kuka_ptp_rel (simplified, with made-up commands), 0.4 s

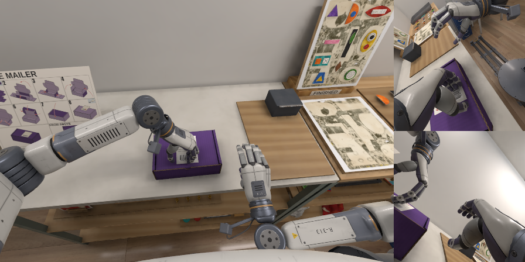R joints 30 53 -102 127 -78 -93 103, 399 -176 984, 88 -5 -47, 47 8 88, 70, tips 15 4 125, 21 89 125, 4 89 125, -13 90 122, -28 92 108. L joints 57 29 -74 101 77 -71 -22, 442 16 944, -10 17 -98, -2 99 17, 41, tips 15 -19 125, 21 -75 125, 4 -75 126, -12 -75 121, -27 -77 109. Torso joints 797. Base. Head -6 52. Camera 124 -7 1501, 61 -6 -79, -10 -100 0

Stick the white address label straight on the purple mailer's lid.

R: PTP_REL {A1 0.04, A2 0.20, A3 -0.05, A4 0.17, A5 -0.09, A6 0.20, A7 0.12}
R: GRIP(70.2)
L: PTP_REL {A1 0.47, A2 0.32, A3 0.36, A4 0.74, A5 0.44, A6 -0.56, A7 0.44}
L: GRIP(55.0)
L: SET_thumb({thumb_x -0.3, thumb_y 10.3, thumb_z 0.5})
L: SET_index({index_x 0.0, index_y -12.6, index_z 0.0})
L: SET_middle({middle_x 0.6, middle_y -12.0, middle_z -0.2})
L: SET_ring({ring_x 0.0, ring_y -12.7, ring_z -0.3})
L: SET_little({little_x 0.1, little_y -10.9, little_z 0.0})
